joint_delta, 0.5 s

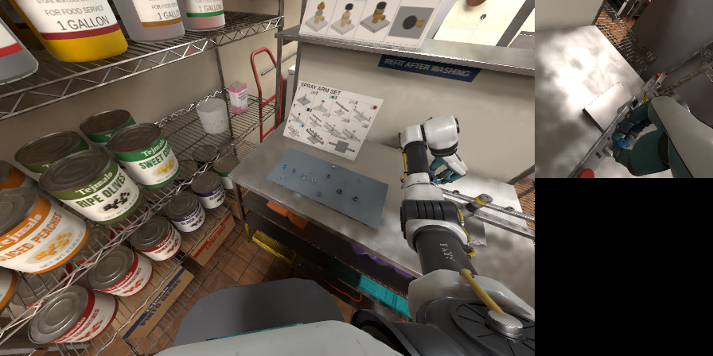R joints 45 40 49 -11 -100 83, 417 -678 1024, -4 1 -100, -43 -90 0, 3, tips 14 38 124, 25 55 125, 6 57 125, -10 43 56, -22 42 51. Torso joints 425. Base. Camera 71 -16 1525, 65 -8 -76, -13 -99 0

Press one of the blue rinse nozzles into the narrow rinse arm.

R506489477466512500497t502514495i496489496m500492496r500500500l501499501 B500500500
